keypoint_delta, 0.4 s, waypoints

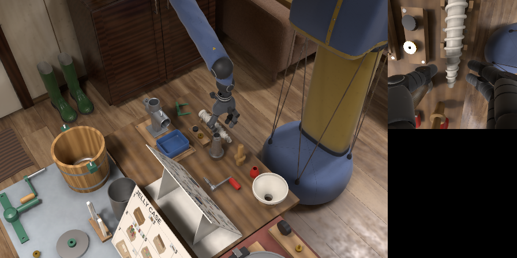R 82 1551 1344, -3 100 -2, 81 4 58, 59, tips 0 -42 176, 15 40 178, -15 40 178. Base. Camera 1621, -2 76 65, 100 3 0

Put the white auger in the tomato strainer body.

R498532499496500495504500501t500500499i500500500m500501500 B499500500
